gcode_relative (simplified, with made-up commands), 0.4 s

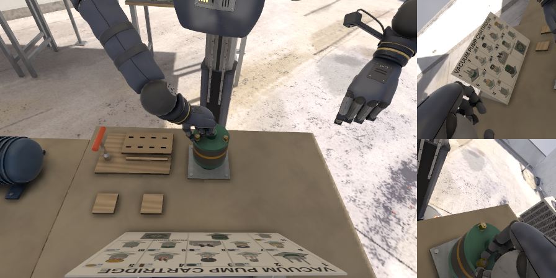R 429 37 997, -2 2 -100, -75 66 3, 5, tips 15 32 124, 16 61 126, 7 43 74, -10 40 66, -21 39 60. L 418 371 1150, 1 -1 -100, -91 42 -1, 15, tips 17 -26 106, 17 -68 108, 7 -44 74, -10 -40 66, -21 -39 59. Base. Camera 865 143 1490, -65 -11 -75, -23 97 6

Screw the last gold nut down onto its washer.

T1 G91 G1 X-0.9 Y-0.3 Z0.1 A-0.1 B0.0 C-9.7 S0.0
T1 M100 (thumb) 1.1 5.1 -1.7
T1 M100 (index) 1.5 -7.2 -2.3
T1 M100 (ring) 0.0 0.0 -1.0
T1 M100 (little) 0.0 0.6 -1.1
T2 G91 G1 X0.0 Y0.0 Z0.0 A0.0 B0.0 C0.0 S15.2
